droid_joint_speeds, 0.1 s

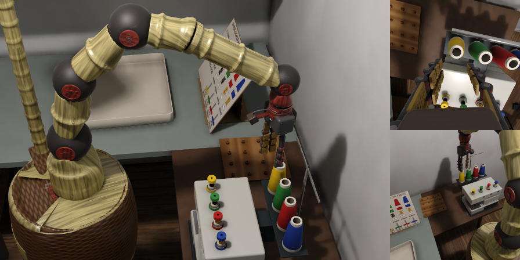R joints 28 12 22 84 1 62 -21, 559 -276 350, 0 1 -100, -13 -99 -1, 49. Torso joints 254. Base. Camera -168 -1185 1521, 33 65 -69, 89 -46 0

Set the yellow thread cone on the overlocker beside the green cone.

[0.11, -0.58, 0.10, 0.56, 0.00, -0.10, -0.11, 0.32, 0.000, 0.000, 0.000, 0.00]
